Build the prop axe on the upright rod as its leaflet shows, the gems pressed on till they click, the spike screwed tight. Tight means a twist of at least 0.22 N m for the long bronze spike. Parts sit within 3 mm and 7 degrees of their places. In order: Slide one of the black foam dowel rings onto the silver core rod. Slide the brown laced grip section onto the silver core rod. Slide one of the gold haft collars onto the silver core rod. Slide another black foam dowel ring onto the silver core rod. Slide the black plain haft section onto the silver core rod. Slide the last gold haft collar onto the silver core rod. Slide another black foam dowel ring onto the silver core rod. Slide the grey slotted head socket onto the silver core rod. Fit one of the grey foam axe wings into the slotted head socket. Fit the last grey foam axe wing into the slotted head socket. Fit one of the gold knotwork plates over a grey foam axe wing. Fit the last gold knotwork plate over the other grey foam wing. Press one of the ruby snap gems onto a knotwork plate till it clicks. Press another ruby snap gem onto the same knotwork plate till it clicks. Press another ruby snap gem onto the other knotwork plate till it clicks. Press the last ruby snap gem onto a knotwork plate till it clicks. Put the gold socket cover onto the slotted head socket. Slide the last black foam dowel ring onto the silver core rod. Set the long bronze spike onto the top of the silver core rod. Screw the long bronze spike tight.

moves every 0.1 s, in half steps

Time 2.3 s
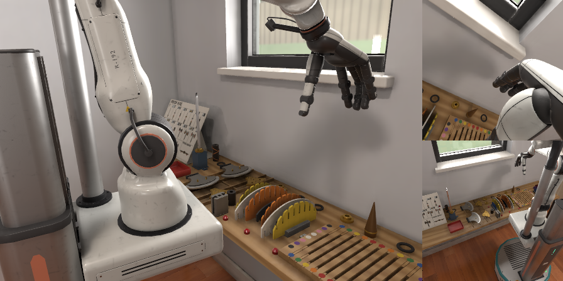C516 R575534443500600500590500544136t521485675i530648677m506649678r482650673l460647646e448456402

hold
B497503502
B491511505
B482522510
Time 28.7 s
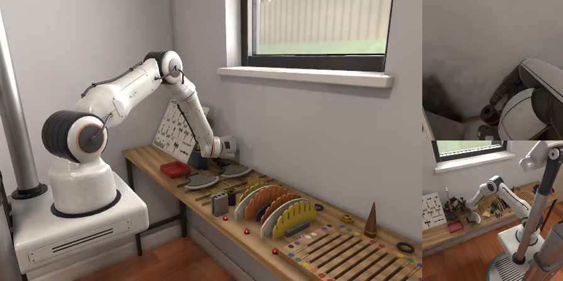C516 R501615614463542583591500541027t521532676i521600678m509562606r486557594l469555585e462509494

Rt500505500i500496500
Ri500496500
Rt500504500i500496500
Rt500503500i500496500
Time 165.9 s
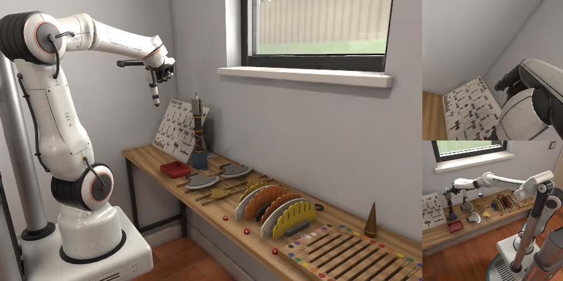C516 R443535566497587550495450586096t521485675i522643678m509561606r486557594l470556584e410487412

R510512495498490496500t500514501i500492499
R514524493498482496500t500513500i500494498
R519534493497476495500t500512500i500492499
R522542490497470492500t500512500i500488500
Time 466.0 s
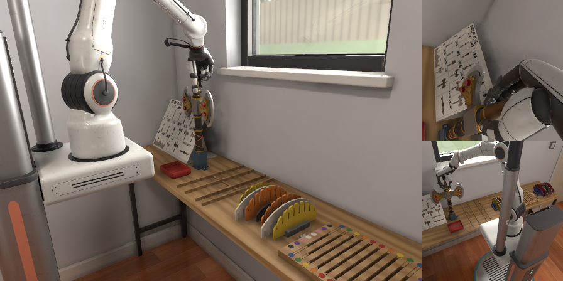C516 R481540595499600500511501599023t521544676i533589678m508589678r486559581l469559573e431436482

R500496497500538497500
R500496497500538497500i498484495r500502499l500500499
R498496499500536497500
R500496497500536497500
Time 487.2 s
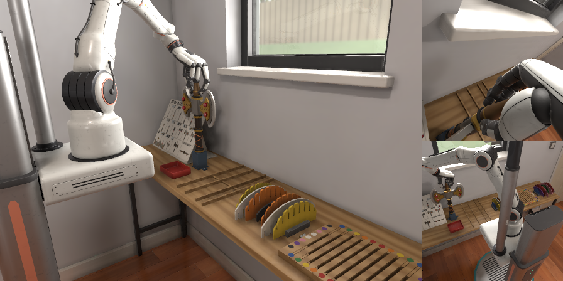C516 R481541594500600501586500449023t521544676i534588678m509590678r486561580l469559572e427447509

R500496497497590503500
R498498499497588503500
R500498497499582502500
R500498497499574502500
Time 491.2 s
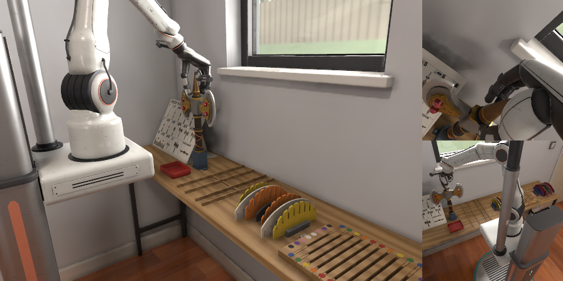C516 R480541594500600498578501563043t521534677i534598678m509599678r486557594l470555585e424435482

R501496496502452501500
R504496495504462501500
R503496497504464501500
R501498496502466501500
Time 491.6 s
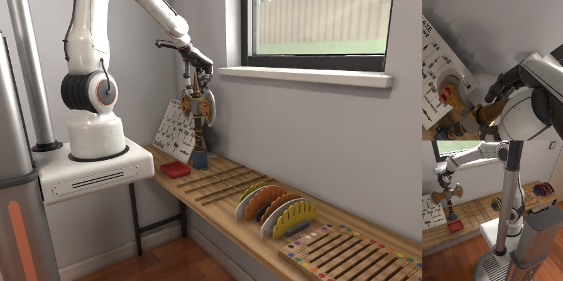C516 R481541595500600499558501582043t521534677i534598678m509599678r486557594l470555585e425435479

R501498496502466501500
R501498496502464501500
R503496497502464501500
R503496497502464501500
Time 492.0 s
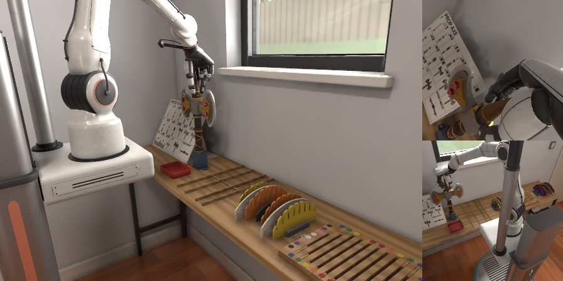C516 R481541594501600499530501595043t521534677i534598678m509599678r486557594l470555585e427435479

R500498497502462501500
R500500497502464501500
R501498498502464501500
R500498497500456503500
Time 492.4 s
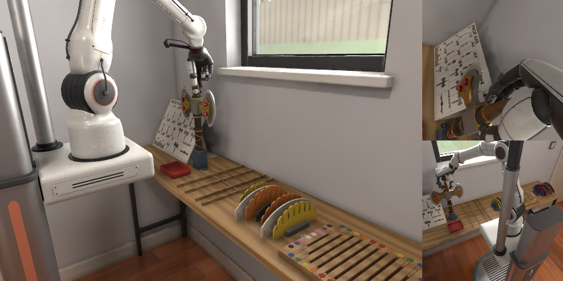C516 R481541595501600500501500600043t521534677i534598678m509599678r486557594l470555585e430436482

R500498497500446503500
R500498497500442503500
R501498496500434503500
R501498496499420502500
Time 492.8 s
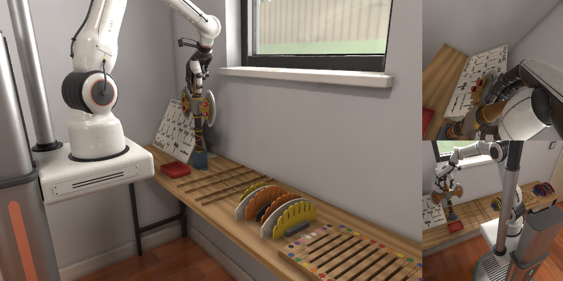C516 R481540594501600500462500592043t521534677i534598678m509599678r486557594l470555585e438440489

R501500498499412502500
R501500498497412503500
R500500497497432503500
R500498497497470503500t500505500i500496500m500494500
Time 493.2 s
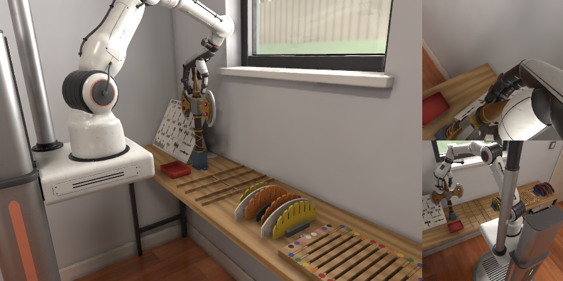C516 R481541595501600501414500551043t521534677i534598678m509599678r486557594l470555585e449450502

R498498496497494503500
Rt500505500i500496500m500494500
R500500497499500502500t500504500i500496500m500494500
R500498497t500504500i500496500m500494499
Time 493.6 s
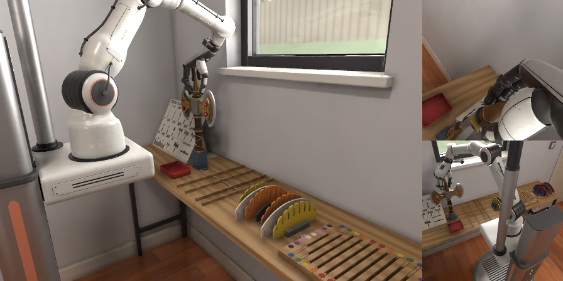C516 R481541595500600500414500551029t521541677i534592678m509590679r486557594l470555585e450451503

Rt500504500i500496500m500498499
Rt500499500i500496500
Ri500495500
Rt501508498i499498499m500496499
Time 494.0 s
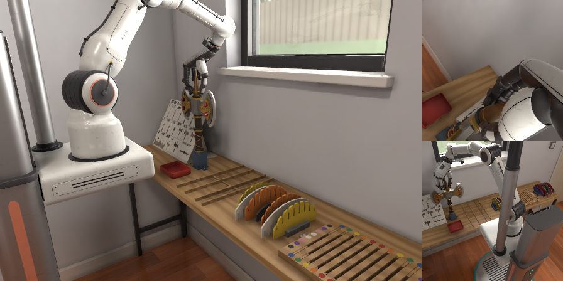C516 R481541595500600500414500551028t521540677i534588678m509590678r486557594l470555585e450451503

Rt502522494i498494498m500491497r500500496l500501497
R500498497500520500500t502528492i498491497m499489496l501500496
R500498497500556500500t502525493m499488495r500500496l501501496
R500496494501580498500t503527491i498488496m499486494r500500496l501501496
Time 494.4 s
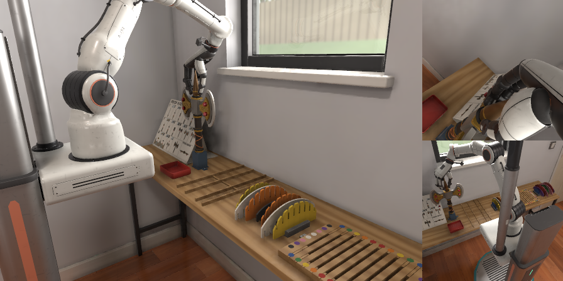C516 R481541595500600499431501572024t521544676i533589678m508590678r486557589l470556580e447448499

R500496494501590498500t503530489i498486495m500484493r500500496
R498496496501584498500t503533488i498484495m500483493r500501496l500501497
R498496496503574497500r499501496l500501497
R498496496503568497500m499483493r499501496l500501497
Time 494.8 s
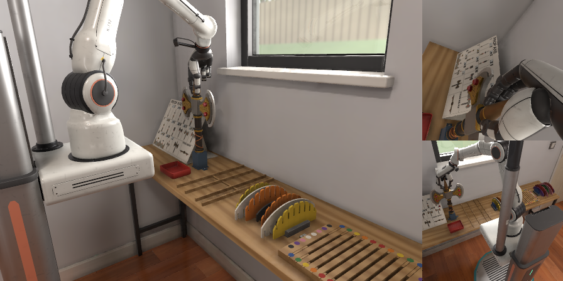C516 R481541595499600498478501598023t521544676i534588678m509589678r486558584l470558576e436439487

R498496496503560497500r499501496l500501497
R500496497503546497500
R500496497501538496500t504533488r500502498l500501498
R500496497500536497500
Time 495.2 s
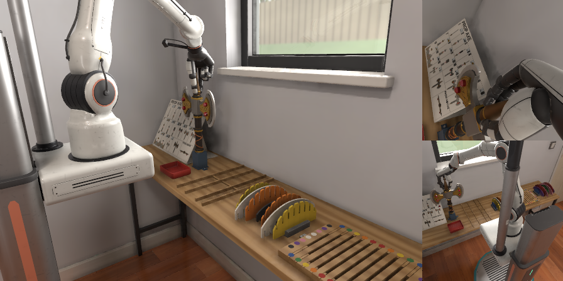C516 R481541594499600499520501598023t521544676i534588678m509589678r486559580l469559573e429436481

R500496497500536497500
R500496497501538498500r499502499
R498496496501536498500
R500496497500536497500
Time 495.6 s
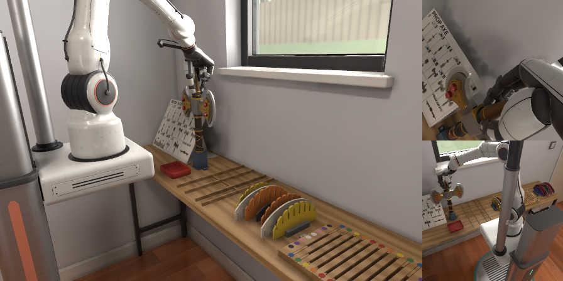C516 R481541594499600500547500588023t521544676i534588678m509589678r485561580l469559572e426435479

R498496499500536497500
R498496499498536499500
R500496497498536499500
R501496498500538497500
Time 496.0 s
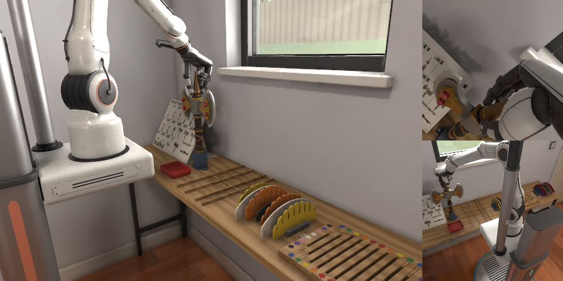C516 R481541594499600500569501572023t521544676i534588678m509589678r485561580l469559572e424435479

R501496498498546499500
R501496498498556499500
R501496498500560497500
R500496497498568499500
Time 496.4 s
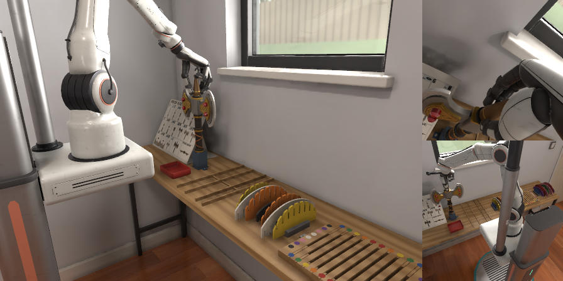C516 R481541594499600501593500537023t521544676i534588678m509589678r485561580l469559572e424436484

R500496497498580499500
R501496498498590499500
R501496498497592500500
R501496498497592500500
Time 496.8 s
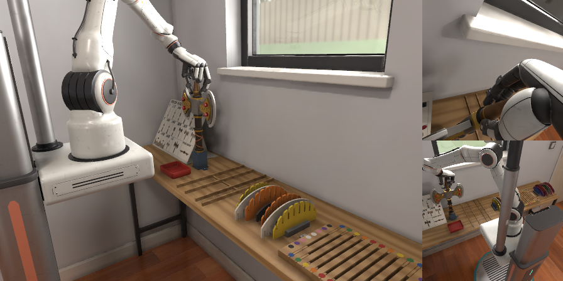C516 R481541594500600501595501470023t521544676i534588678m509590678r485561580l469559572e425442500

R500496497497592500500
R498496499497590500500
R500496497499590502500
R500498497497588503500
